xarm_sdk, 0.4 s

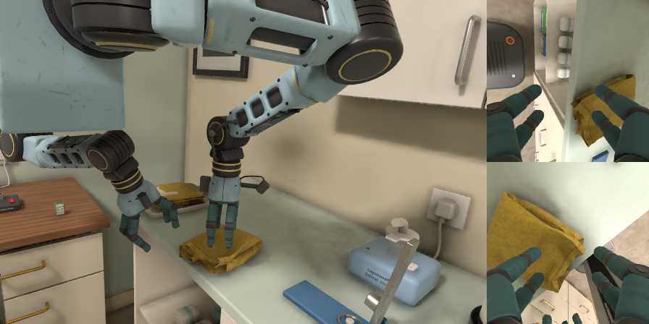R 330 -74 966, 0 0 -100, -68 -74 -1, 63, tips 19 -40 131, 19 39 131, -19 40 131, -19 -40 131. L 232 46 940, 43 0 -90, 90 8 43, 63, tips 19 40 131, 19 -40 131, -19 -40 131, -19 40 131. Base. Camera -47 -575 1288, 62 74 -25, 78 -63 8
right.set_servo_cartesian([329.9, -73.7, 966.2, -179.7, -0.1, -42.6])
right.set_gripper_position(479)
right.move_thumb(18.6, -39.9, 131.3)
right.move_index(18.6, 39.3, 131.4)
right.move_middle(-18.6, 39.5, 131.1)
right.move_ring(-18.6, -39.5, 131.1)
left.set_servo_cartesian([231.6, 45.6, 940.3, 154.3, 1.8, 94.5])
left.set_gripper_position(482)
left.move_thumb(18.8, 40.0, 131.3)
left.move_index(18.6, -39.6, 131.2)
left.move_middle(-18.6, -39.5, 131.2)
left.move_ring(-18.6, 39.7, 130.9)
base.move(0.0, 0.0, 0.0)

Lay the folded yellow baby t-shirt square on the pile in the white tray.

right.set_servo_cartesian([347.8, -51.7, 964.7, -179.9, 0.1, -24.0])
right.set_gripper_position(486)
right.move_thumb(18.6, -40.2, 131.3)
right.move_index(18.6, 39.9, 131.3)
right.move_middle(-18.6, 40.1, 131.1)
right.move_ring(-18.6, -40.1, 131.1)
left.set_servo_cartesian([217.7, 43.3, 931.9, 141.2, 1.0, 92.2])
left.set_gripper_position(489)
left.move_thumb(18.8, 40.3, 131.3)
left.move_index(18.6, -40.2, 131.2)
left.move_middle(-18.6, -40.1, 131.2)
left.move_ring(-18.6, 40.3, 130.9)
